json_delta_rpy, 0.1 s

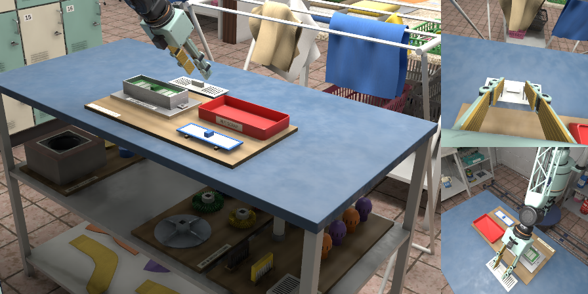R 1057 360 69, 61 0 -79, 0 -100 0, 62. Camera -170 -772 645, 68 57 -45, 65 -76 0

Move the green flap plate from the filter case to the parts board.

{"arm": {"position": {"x": -10.9, "y": -0.4, "z": 18.0}, "rotation": {"roll": 0.1, "pitch": 0.3, "yaw": 0.0}}}
